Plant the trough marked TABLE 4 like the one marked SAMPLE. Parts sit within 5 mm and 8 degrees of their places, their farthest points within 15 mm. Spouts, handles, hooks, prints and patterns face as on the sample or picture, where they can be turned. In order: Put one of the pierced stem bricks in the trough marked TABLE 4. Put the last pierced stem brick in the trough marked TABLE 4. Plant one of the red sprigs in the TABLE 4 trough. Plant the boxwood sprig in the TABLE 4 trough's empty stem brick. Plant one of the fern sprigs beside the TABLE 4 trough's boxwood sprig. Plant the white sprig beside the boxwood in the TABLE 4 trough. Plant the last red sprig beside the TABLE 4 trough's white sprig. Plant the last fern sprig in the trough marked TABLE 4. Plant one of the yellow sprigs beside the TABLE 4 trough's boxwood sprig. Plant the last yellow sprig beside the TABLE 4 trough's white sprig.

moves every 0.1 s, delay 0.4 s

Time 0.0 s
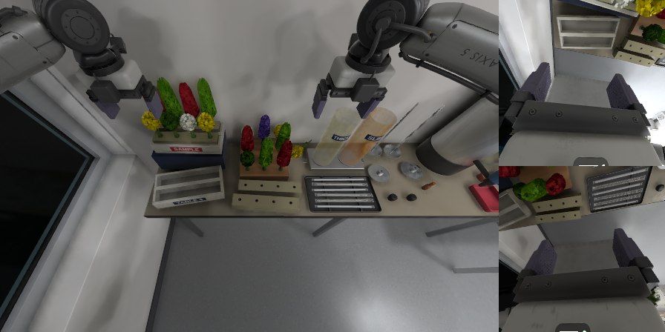C558 R552573330500600500600500498094e610539273 L434576335500600500600500498094e381544274 E500558

hold
B500497498
B500489493
B500478487
B500466480
B501456474
B502448469
B503442466
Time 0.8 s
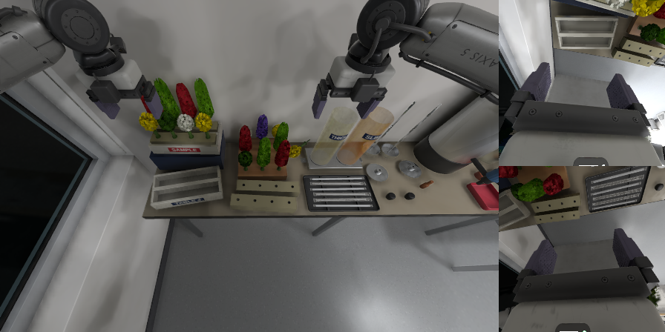C558 R551573330500600500600500498094e609539274 L434576335500600500600500498094e380544274 E500558

B505437463
B507433460
B509432459
B511434460
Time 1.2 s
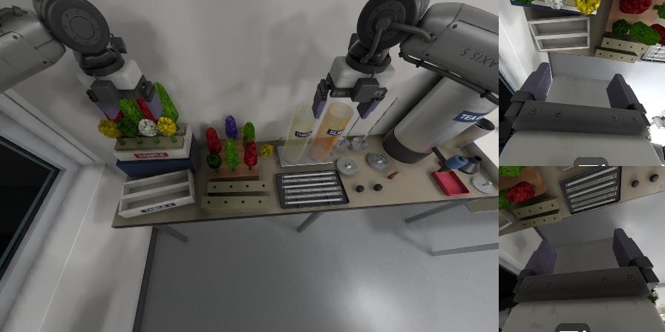C558 R552573330500600500600500497094e606539274 L434576335500600500600500498094e377544272 E500558

B513438463
B513444466
B513450469
B512458474
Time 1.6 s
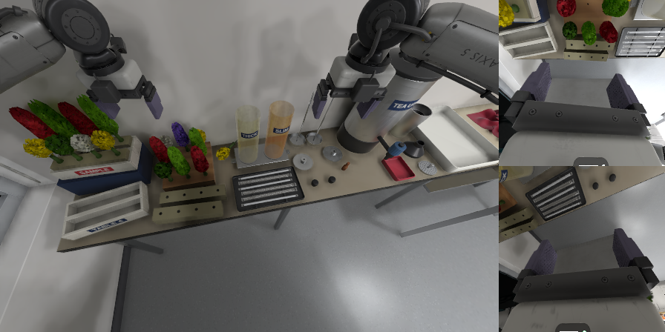C558 R552573330500600500600500497094e605539274 L434576335500600500600500498094e376544272 E500558

B510468480
B507479486
B503489492
hold
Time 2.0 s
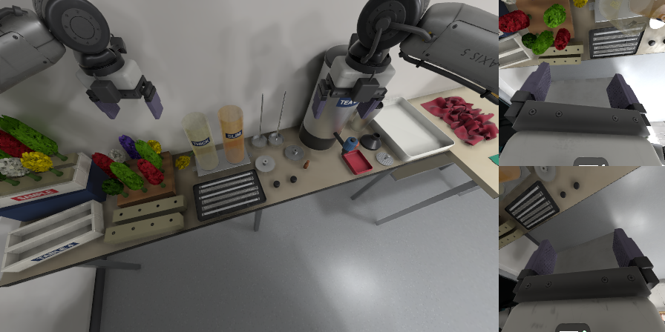C558 R552573330500600500600500498094e606539274 L434576335500600500600500498094e378544272 E500558

hold
hold
hold
hold
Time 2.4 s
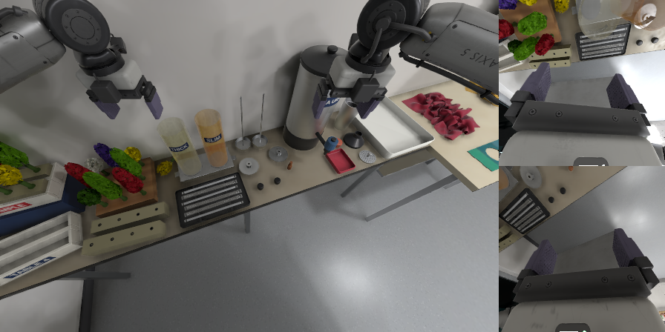C558 R552573330500600500600500498094e609539273 L434576335500600500600500498094e381544274 E500558

hold
hold
hold
E509498
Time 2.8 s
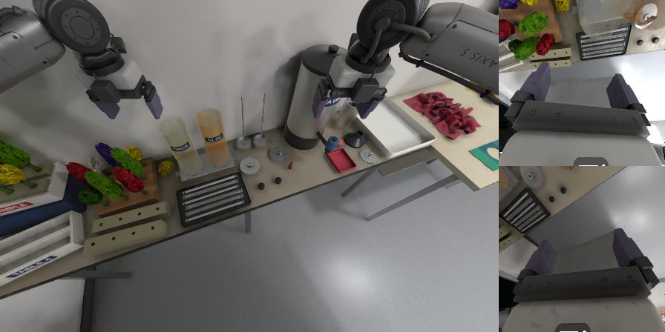C558 R552573330500600500600500498094e609539273 L434576335500600500600500498094e381544274 E500558

E531494
E563487
E597480
E624474
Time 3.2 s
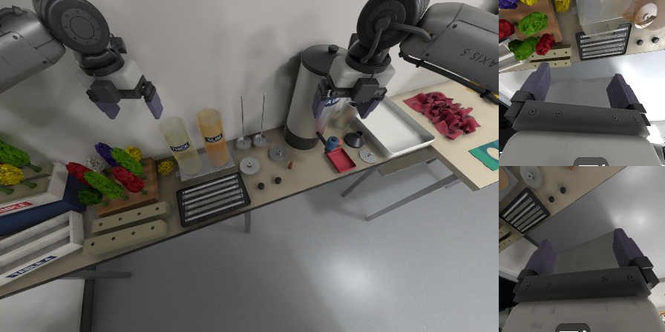C558 R552573330500600500600500497094e610539273 L434576335500600500600500498094e381544274 E500558

E642471
E648470
E641471
E622475
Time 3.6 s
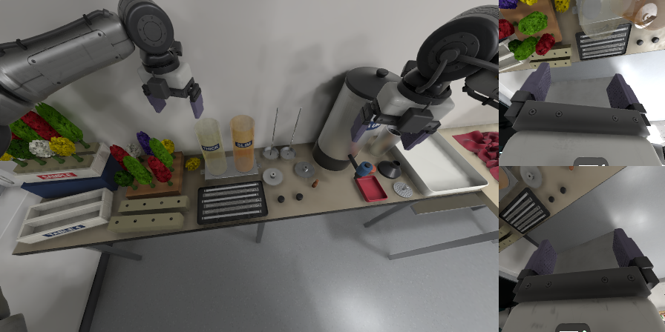C555 R576574311500600500595500470094e616540240 L464577348500600500596500470094e397545304 E516555

E592481
E556489
hold
hold
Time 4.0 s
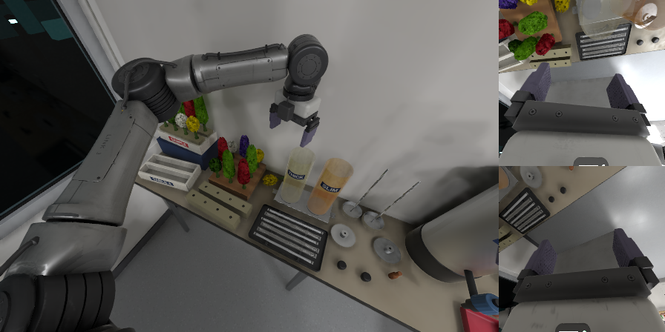C547 R607577250500600500561500421094e599542169 L537580345500600500561500421094e456547348 E551548

hold
hold
hold
hold
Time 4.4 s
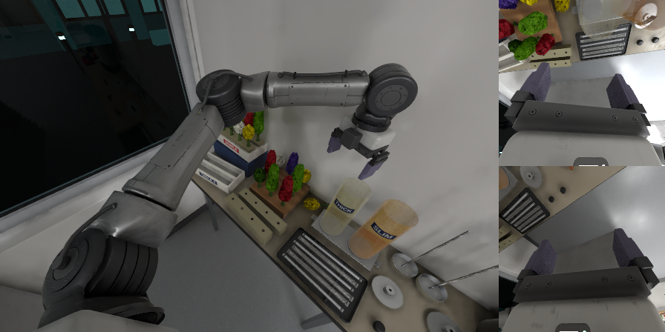C545 R608578222500600500539500408094e580543146 L564581331500600500539500408094e487548354 E565545

L495505501500497500460
L490511501500493500460
L484518502500489500460
L480521502500485500500
L478523503500483500500
L477524503500482500466
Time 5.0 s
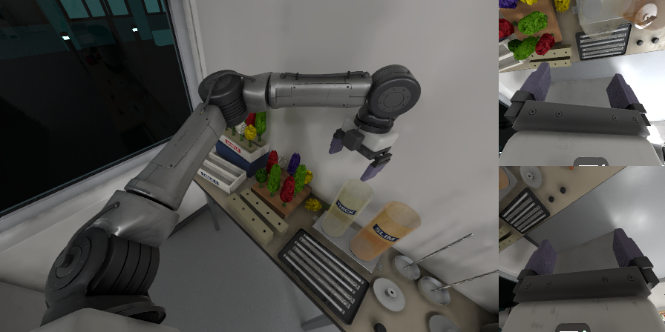C545 R608577221500600500539500408094e580543145 L564581331500600500540500408094e487548354 E566545

L477524503499481500500
L477524503499481500500
L477525504500481500500
L477526504500481501500e478507506
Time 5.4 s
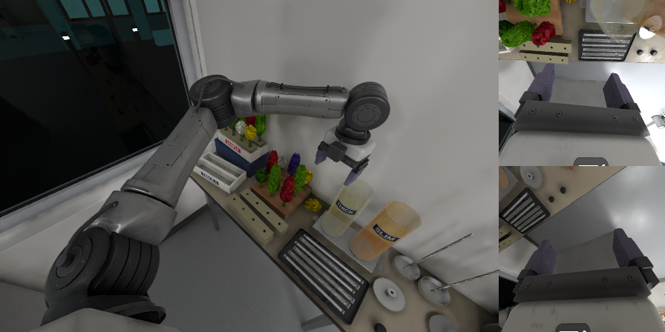C545 R608578221500600500539500408094e580543145 L556590332500600500558500418077e479553359 E566545

L476526504500481500500e476509506
L476526504500482500500e475512506
L475527504500482500500e476513505
L475527504500481500500
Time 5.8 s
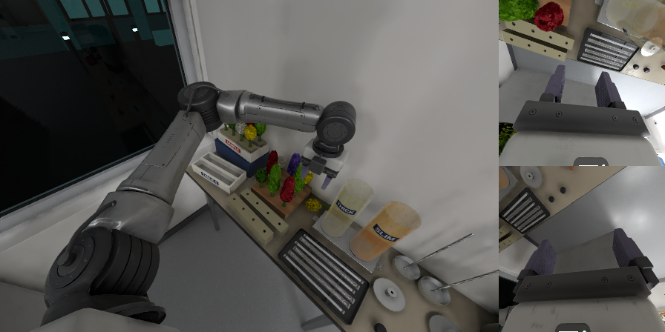C545 R608578221500600500539500408094e580543145 L546600334500600500578500438052e470558363 E566545

L474528505500481500500
L474528505500482500500
L474529505500482500500
L474529505500481500500
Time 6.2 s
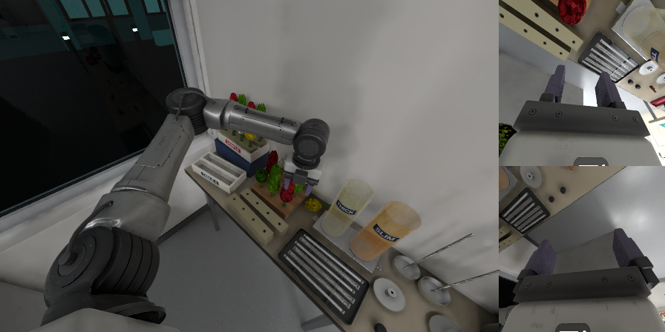C545 R608578221500600500539500408094e580543145 L536612336500600500592500462052e460562365 E566545

L473530506499481500500
L473531506499482500500
L474530505500482501500
L477527504500481501500
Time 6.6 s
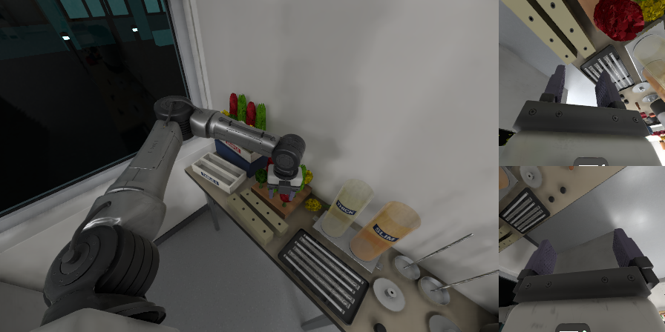C545 R608578221500600500539500408094e580543145 L525624338500600500599500488052e449568367 E566545

L480524504500481500500
L481522504500481500500
L483520504500482500500
L484519503500482500500
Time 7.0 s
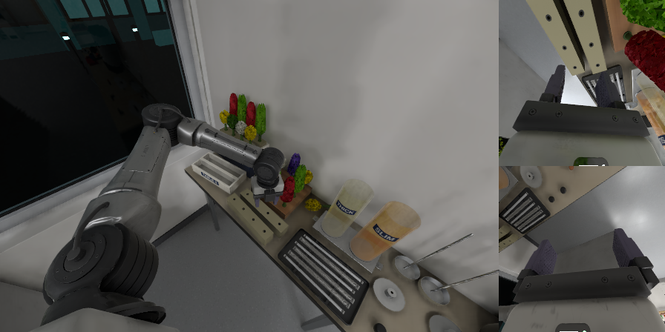C545 R608578221500600500539500408094e580543145 L514637341500600500599500516052e438574366 E566545

L486518503500483500500
L488517502500485500500
L492514502501490500500
L495511501500495500500
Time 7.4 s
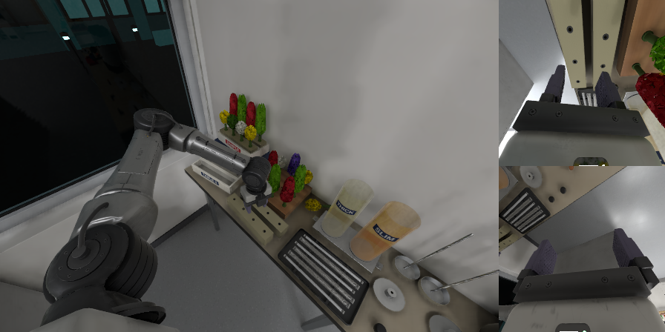C545 R608578221500600500539500408094e580543145 L506647343500600500590500543052e431576365 E566545

L499505500500498500500
L500502500
L500500500
hold
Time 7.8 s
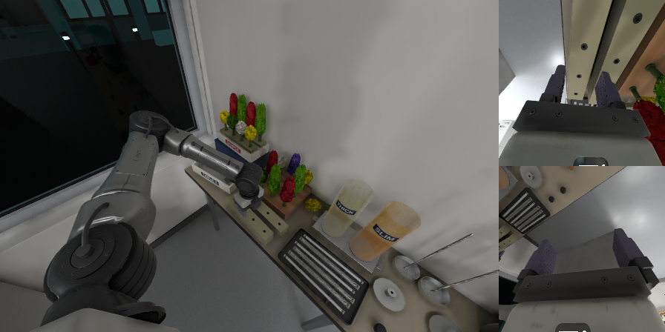C545 R608578221500600500539500408094e580543145 L501654344500600500579500561052e428578364 E566545

L500501500
L500506500
L500512500
L500516500
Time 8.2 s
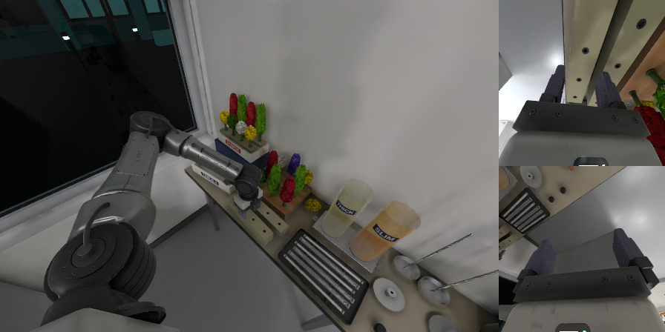C545 R608578221500600500539500408094e580543145 L500655344500600500578500563052e428578364 E566545

L500517500500500500460
L500516500500500500460
L500513500500500500460e506500502
L500507500500500499460e504498501
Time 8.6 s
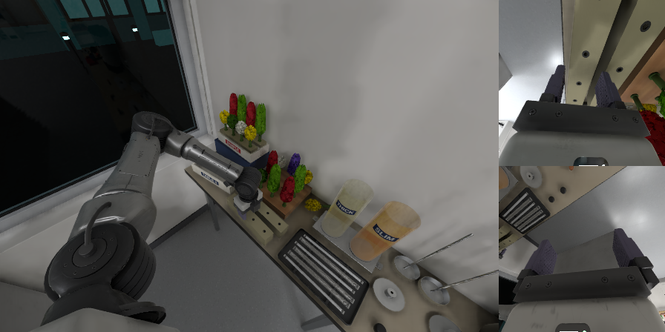C545 R608578221500600500539500408094e580543145 L500659344500600500578500563052e429578365 E566545

L499505500500500500490
L499505500500500500490
L499505499500500500490
hold
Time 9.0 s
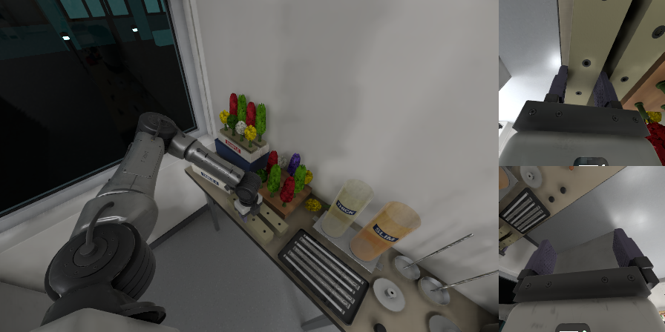C544 R608578221500600500539500408094e580543145 L500664344500600500578500563044e431579365 E566545

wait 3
L499496499
L499486499
L500476500
L499472502
L496476504
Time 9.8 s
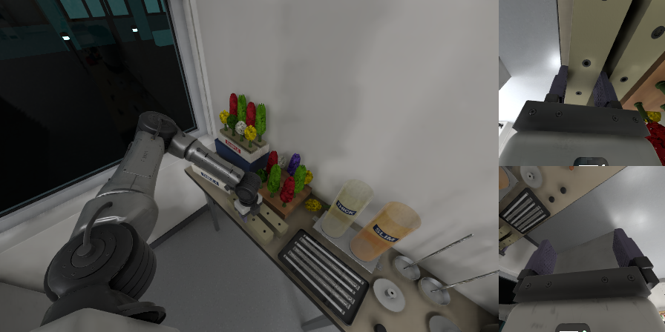C544 R608578221500600500539500408094e580543145 L500664344500600500578500563043e432579365 E566545

L490483508500499500500
L480485517501498500500
L472483527501497499500
L470483536501496498500
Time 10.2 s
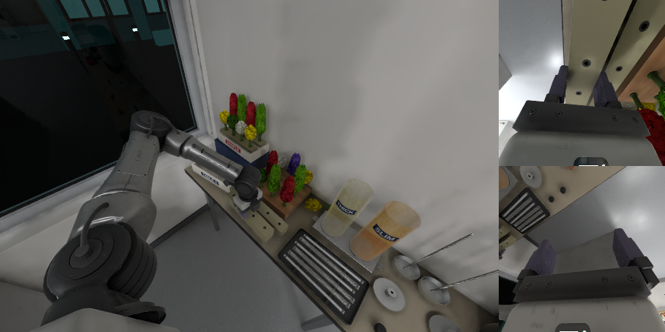C545 R608578221500600500539500408094e580543145 L500655344500600500578500563043e427578364 E566545

L472486543501495499500e465504483
L477491548501495499500
L481494551501495499500
L483496552501496499500
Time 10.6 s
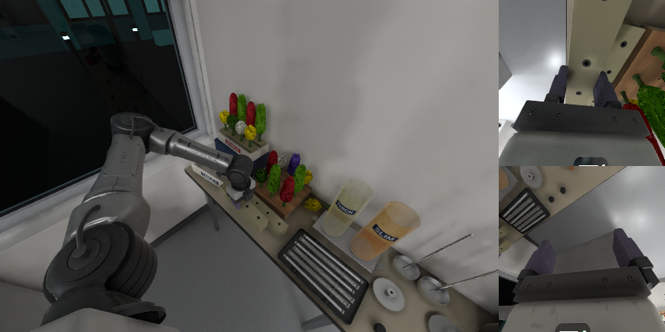C545 R608578221500600500539500408094e580543145 L493648351501600501576499565043e415577361 E566545

L484498553501496498500
L484501553502495498500
L483502553502495499500
L482504552501495499500e508503503
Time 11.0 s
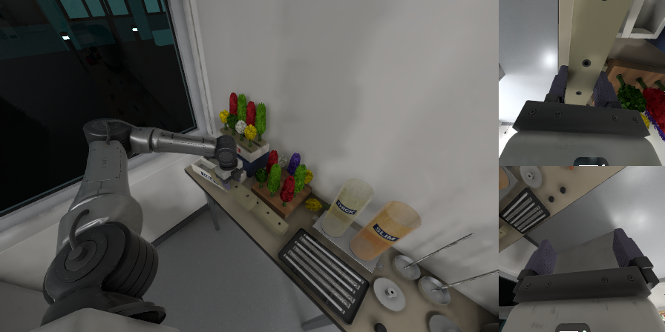C545 R608577221500600500539500408094e580543145 L483643371503600502572497570043e403578356 E566545

L481505550501495499500
L483506544502496498500
L486507536502497499500
L491508523
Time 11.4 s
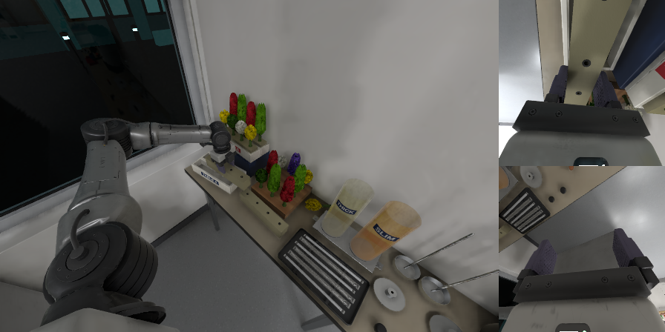C545 R608577221500600500539500408094e580543145 L476643394505600503567494574043e404577356 E566545

L496508511501499500500
L499506503
hold
hold
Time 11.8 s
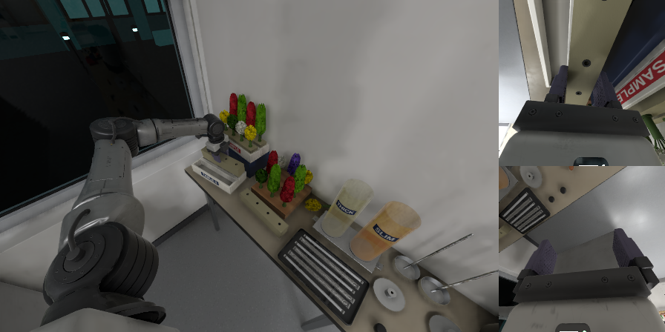C545 R608578221500600500539500408094e580543145 L469646413507600505562492578043e408578358 E566545

hold
L501501501
L501503501
L501504500
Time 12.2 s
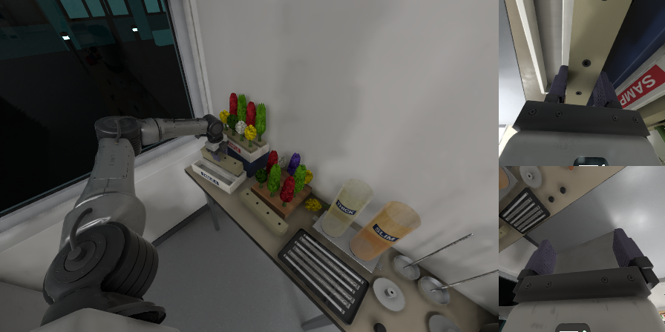C545 R608578221500600500539500408094e580543145 L468649415507600506561491579043e409578358 E566545

L501504500
L499503500
L497502500
L497502500499500501500
L499503500498500502500
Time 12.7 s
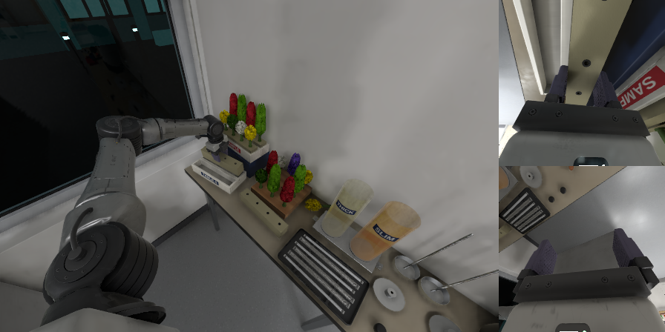C545 R608578221500600500539500408094e580543145 L468650416507600506561491579043e410578359 E566545

L501504501498500503500
L502505502498500504500
L502505501497500504500
L502505501498500503500
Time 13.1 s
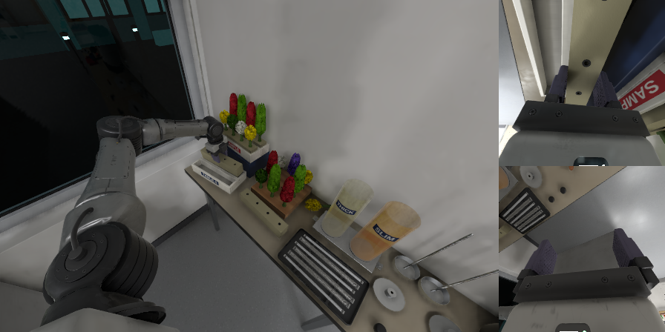C545 R608578221500600500539500408094e580543145 L468651416507600505561492579043e410578359 E566545

L501505501499500502500
L501506501499500501500
L500506500
L500505500
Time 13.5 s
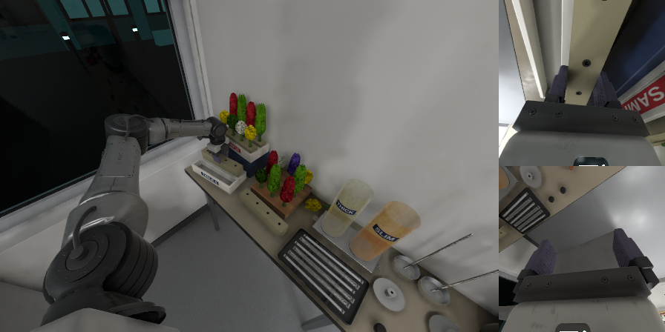C545 R608578221500600500539500408094e580543145 L468653416502600501561498579043e415577361 E566545

L500505500
L500505500
L500506500
L500506500
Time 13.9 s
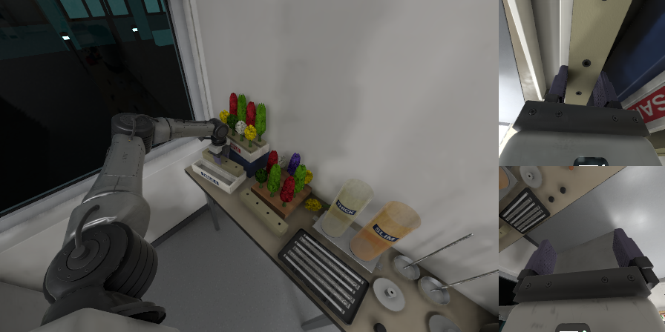C545 R608578221500600500539500408094e580543145 L469655416500600500561500579043e417577362 E566545

L500505500
L500505500
L500506501
hold
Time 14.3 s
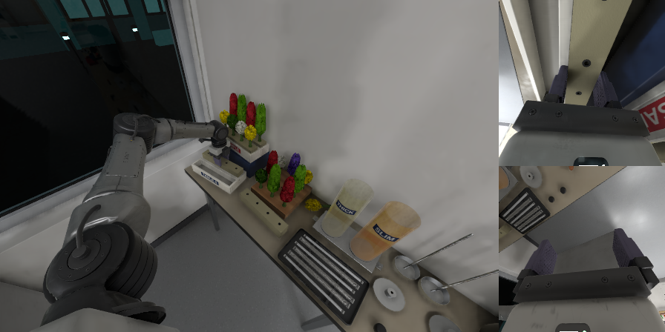C545 R608578221500600500539500408094e580543145 L469658416500600500561500579043e418577362 E566545

L500502500
hold
hold
L500501500500500500510
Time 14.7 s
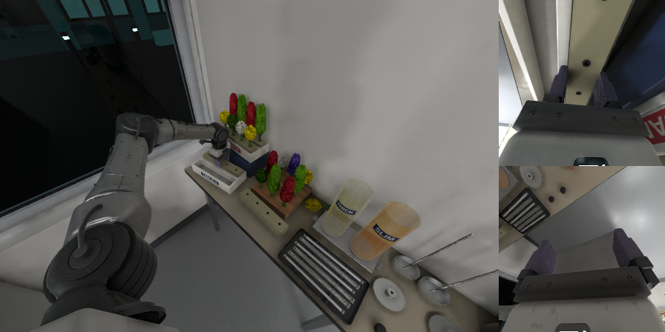C545 R608578221500600500539500408094e580543145 L469660416500600500561500579043e420578362 E566545

L500501500500500500508
hold
hold
hold
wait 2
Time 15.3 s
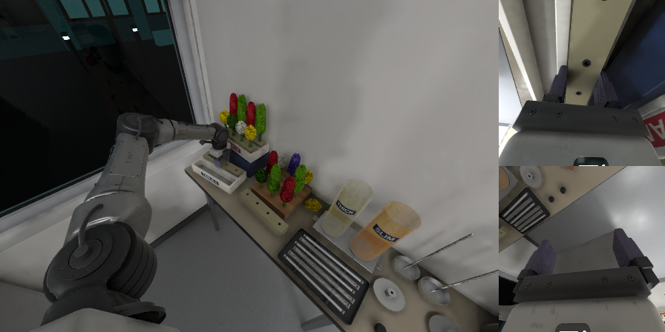C545 R608578221500600500539500408094e580543145 L469661416500600500561500579044e420578362 E566545

hold
L500492500
L500486499
L503485494
L506488487500501500500
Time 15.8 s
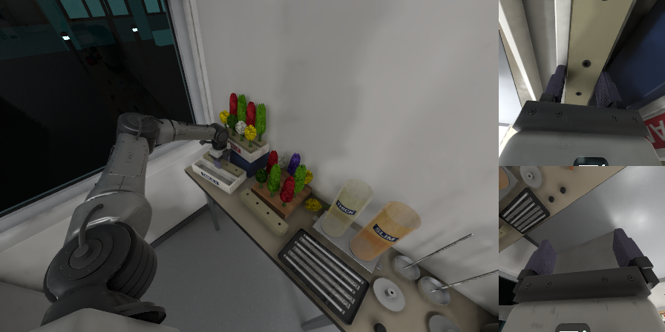C545 R608578221500600500539500408094e580543145 L469661416500600500561500579051e420578362 E566545

L513489475500503500500
L519489464500504500500
L524490456500504500500
L525492453500504500500
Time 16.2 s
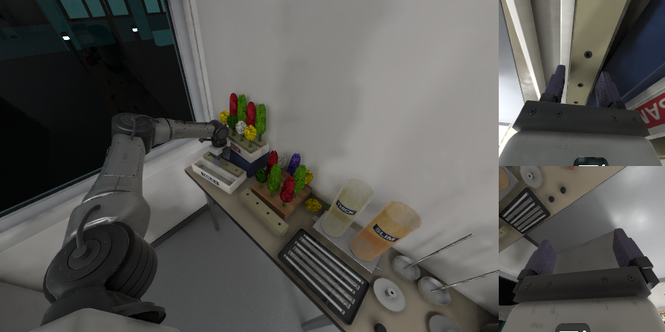C544 R608578221500600500539500408094e580543145 L470656415500600500562500579051e417577361 E566545

L527494452499504500500
L528496452499504500500
L529498452499504500500
L529500452500504500500
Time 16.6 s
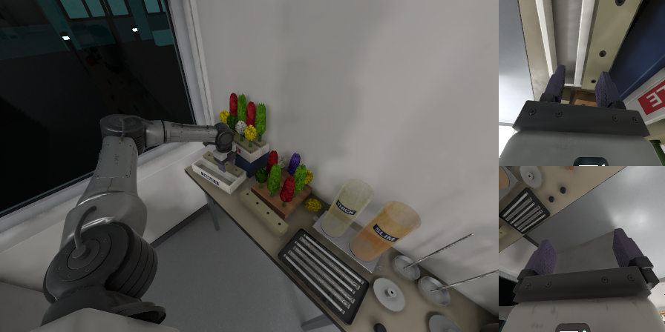C545 R608578221500600500539500408094e580543145 L477651399500600501566499575051e412577359 E566545

L530501453500504500500
L531502454499504500500
L534504457499504500500
Re500501500 L537505461500504500500e540497512
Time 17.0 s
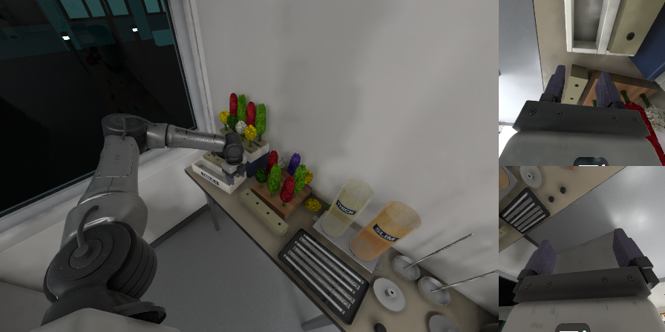C545 R608578221500600500539500408094e580543145 L489650378500600500570500571051e413577360 E566545

L538506470500504500500
L536505481500503499500
L524509489499502500500
L512509495
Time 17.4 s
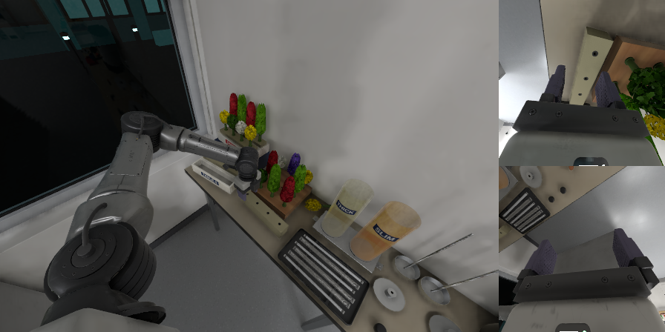C545 R608578221500600500539500408094e580543145 L502651359500600500574500567051e423577363 E566545

hold
L501501500
hold
L500500500
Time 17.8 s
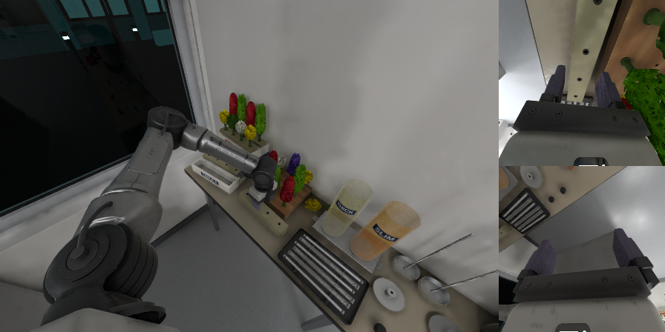C545 R608577221500600500539500408094e580543145 L514654351499600500577500564051e440576366 E566545

L499501500
L499506500
L500512500
L501517500
L500518500500500500460
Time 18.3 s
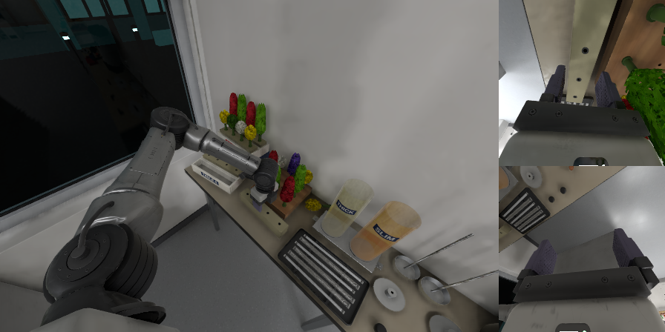C545 R608577221500600500539500408094e580543145 L515655350500600500577500564051e442576367 E566545

L500516500500500500460
L500513500500500499460
L500507500500500499460
L500503500500500500460
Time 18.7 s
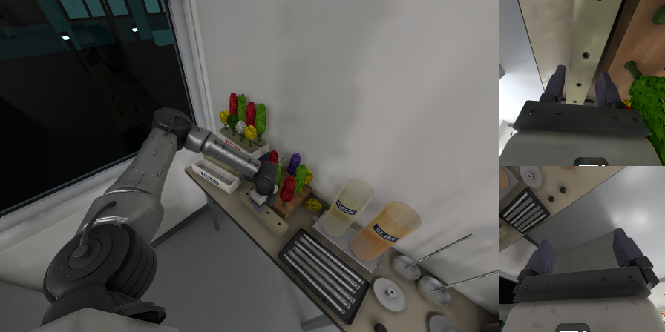C545 R608577221500600500539500408094e580543145 L515659350500600500577500564051e443577367 E566545

L499503500500500500490
L499503500500500500490
L499503500500500500490
hold
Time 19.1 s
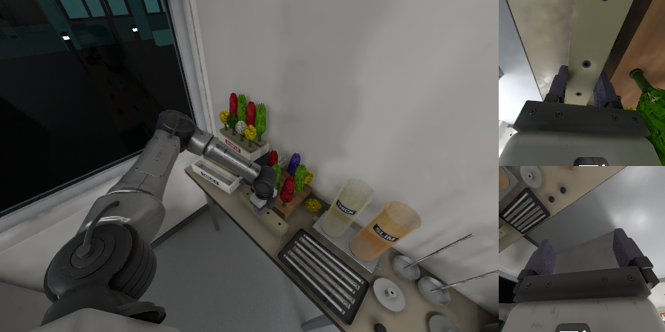C544 R608577221500600500539500408094e580543145 L515664350500600500577500564044e445579366 E566545

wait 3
L499494499
L499485499
L500475500
L499472501
L496476503
L489483504500499500500
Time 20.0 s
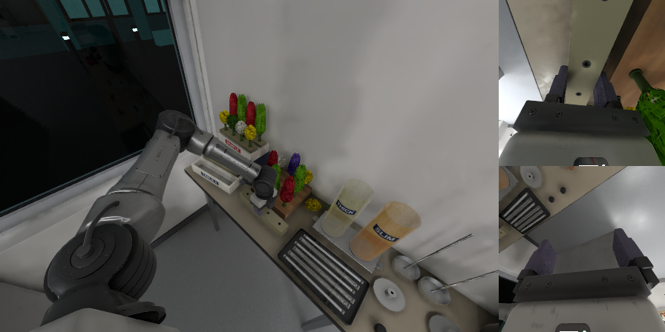C545 R608577221500600500539500408094e580543145 L515663350500600500577500564043e444579367 E566545

L478484509501497500500
L467483516501497499500
L461486525501496499500
L460490531501496499500
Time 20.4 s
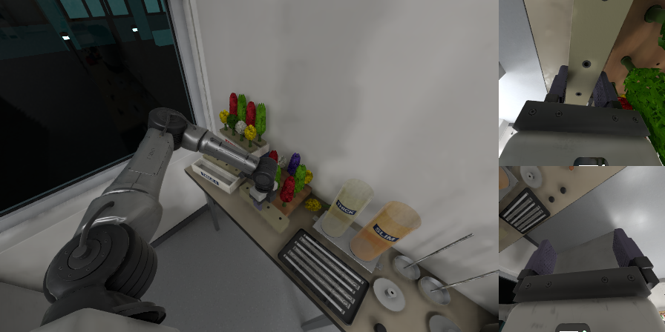C545 R608577221500600500539500408094e580543145 L514653351500600500577500564043e440576366 E566545

L461494536501496499500
L462497538501496499500
L463498539501496498500e467505484
L463498539501496498500e471506484
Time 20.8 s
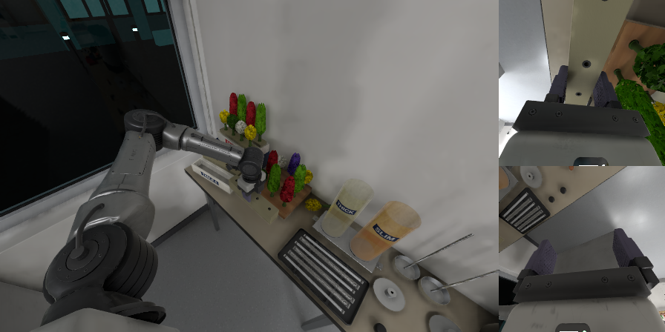C545 R608577221500600500539500408094e580543145 L502646358502600501574498567043e423576363 E566545

L462500539501495499500e476505486
L463501539501495499500e481504488
L463503539501496499500e483503489
L464504538501496499500e487503491
